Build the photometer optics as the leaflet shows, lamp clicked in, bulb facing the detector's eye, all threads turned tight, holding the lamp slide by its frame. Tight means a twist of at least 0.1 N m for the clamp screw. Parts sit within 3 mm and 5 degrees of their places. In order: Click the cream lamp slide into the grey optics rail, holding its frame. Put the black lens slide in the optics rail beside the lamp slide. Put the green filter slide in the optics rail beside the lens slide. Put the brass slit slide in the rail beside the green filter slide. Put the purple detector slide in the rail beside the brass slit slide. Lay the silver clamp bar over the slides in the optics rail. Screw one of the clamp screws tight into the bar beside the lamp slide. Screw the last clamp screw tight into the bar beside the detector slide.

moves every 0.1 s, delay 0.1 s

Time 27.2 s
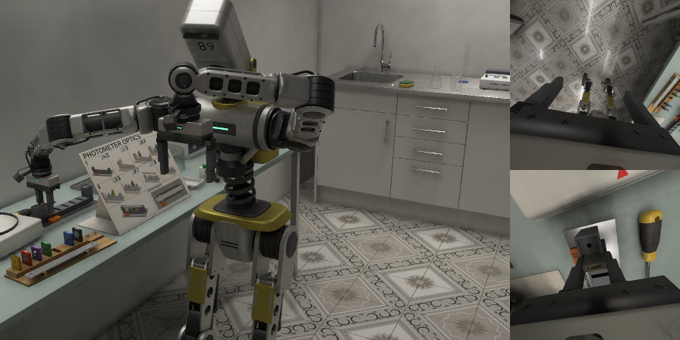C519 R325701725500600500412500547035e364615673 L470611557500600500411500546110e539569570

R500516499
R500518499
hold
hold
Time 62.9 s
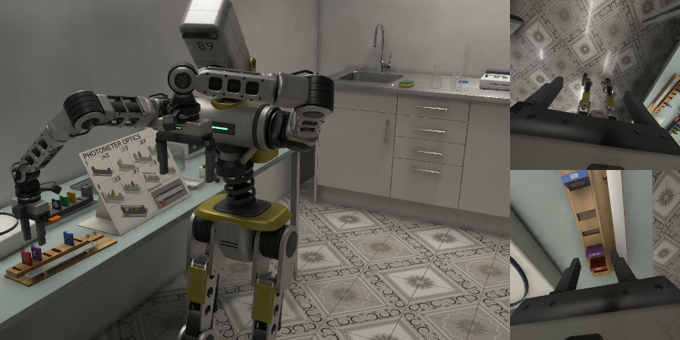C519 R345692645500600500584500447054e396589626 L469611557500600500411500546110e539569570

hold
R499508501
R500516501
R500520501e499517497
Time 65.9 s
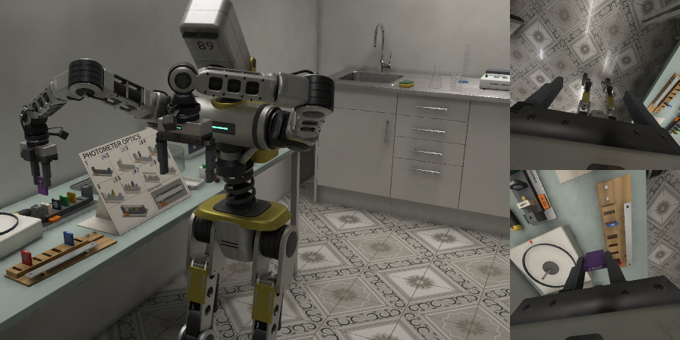C519 R345657677500600500586500448035e395569637 L469611557500600500411500546110e539569570

R498495563500499500500
R498498562
R499501562501499500500
R499504562501499500500
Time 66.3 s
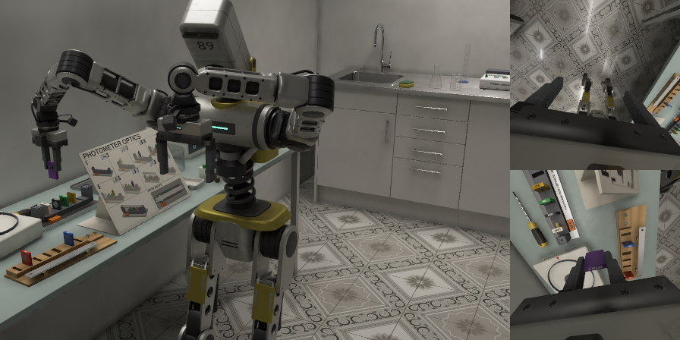C519 R344655703500600499586500450035e383566653 L469611557500600500411500546110e539569570

R499508562
R499512561
R498517560501499500500
R498524557
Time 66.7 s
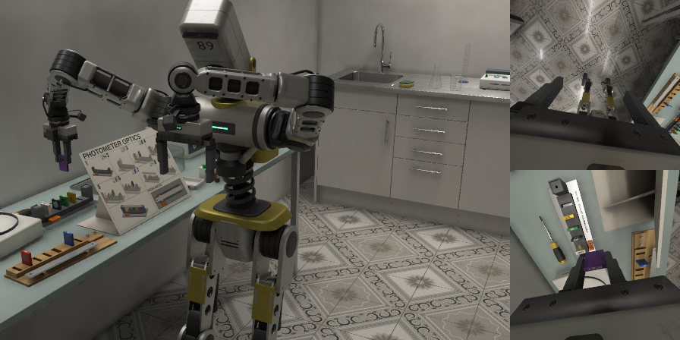C519 R344658729500600500587500451035e374569673 L469611557500600500411500546110e539569570

R499532552
R499539544500499501500
R499544534
R499544523
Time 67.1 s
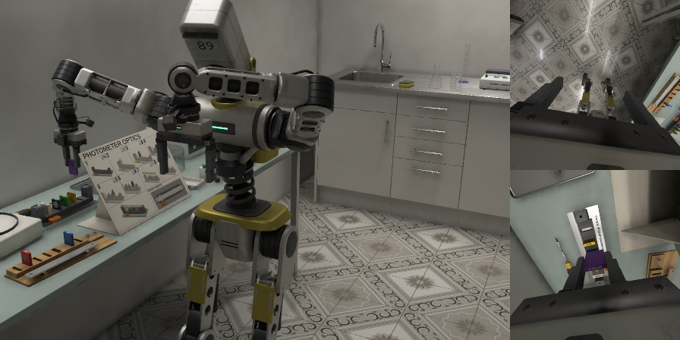C519 R344671752500600500588500452035e368580693 L469611557500600500411500546110e539569570

R499541513
R499535506501500500500
R499529503
R499520501
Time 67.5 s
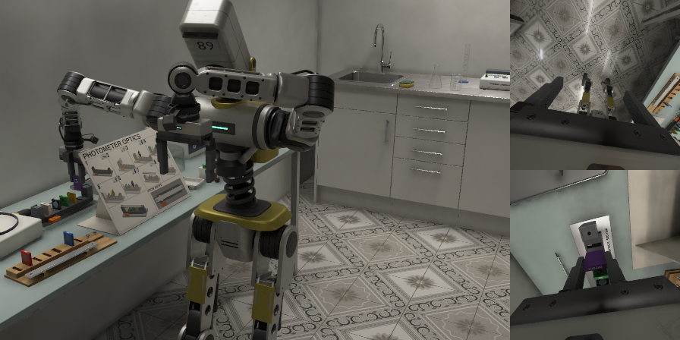C519 R344688759500600500588500452035e367591705 L469611557500600500411500546110e539569570

R499509500
hold
hold
hold
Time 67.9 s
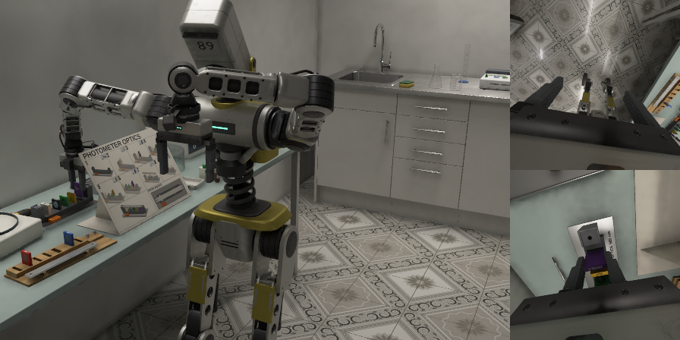C519 R344694759500600500588500452035e367594707 L469611557500600500411500546110e539569570

R500501499
R500503499
R501505500
R501506500
R500506500
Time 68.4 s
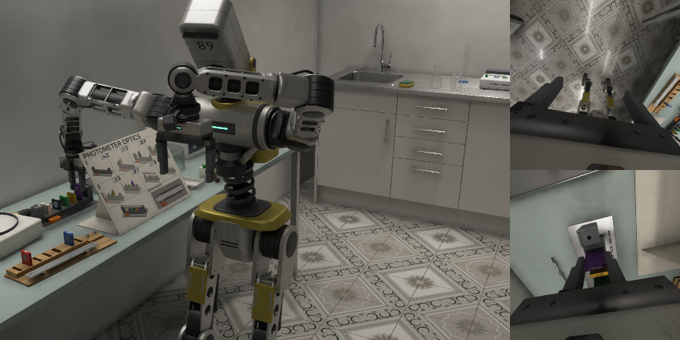C519 R344695759500600500588500452035e367594707 L469611557500600500411500546110e539569570

R500505500
R500505500
R500506500
R500506500
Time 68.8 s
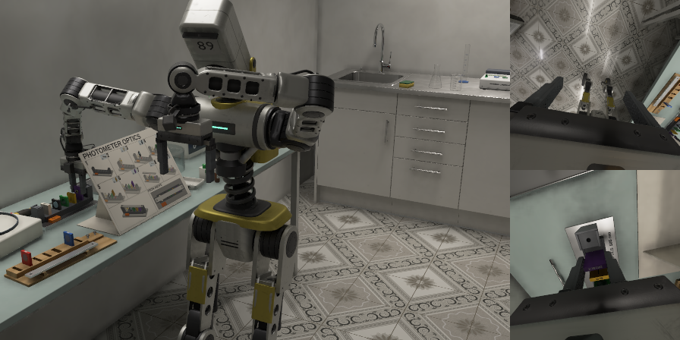C519 R344697759500600500588500452035e367595709 L469611557500600500411500546110e539569570

R500505500
R500505500
R500505500
R500504500
